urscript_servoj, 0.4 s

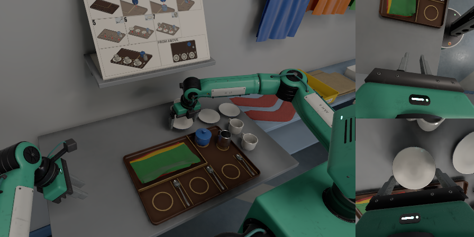R joints 101 11 -104 77 -85 77 -115, 681 17 52, 17 1 -98, 0 -100 -1, 110. L joints 71 91 -55 103 122 -96 -71, 443 487 156, 1 -49 -87, -100 0 -1, 30. Torso joints 477. Base. Camera 0 461 774, 65 -39 -65, -46 -88 8
servoj([1.7703, 0.1876, -1.8146, 1.3372, -1.4892, 1.3357, -2.0066]) # right
rq_move(1) # right
servoj([1.2398, 1.5802, -0.9686, 1.8055, 2.1304, -1.6769, -1.2428]) # left
rq_move(186) # left
set_torso([0.477])
set_base([0.000, 0.000, 0.0000])

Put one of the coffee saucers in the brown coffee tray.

servoj([1.7853, 0.0491, -1.8046, 1.2534, -1.4592, 1.3533, -1.9558]) # right
rq_move(7) # right
servoj([1.2407, 1.5795, -0.9677, 1.8067, 2.1303, -1.6776, -1.2405]) # left
set_base([0.000, 0.000, -0.0001])
